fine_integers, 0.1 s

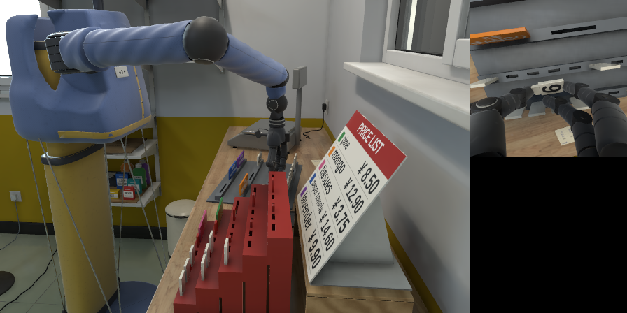R 756 -9 80, 2 3 -100, 18 98 3, 34, tips 0 -39 176, 15 34 178, -15 -1 174. Base. Camera 950 -1421 586, -23 92 -30, 97 24 -1
75647,-949,8013,2887,31125,526,3355,0,-3918,17594,1517,3433,17831,-1517,-60,17367,0,0,0

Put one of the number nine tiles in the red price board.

75680,-939,10488,2906,31151,515,1887,0,-2781,17325,1517,1839,17433,-1517,-63,17324,1,4,1
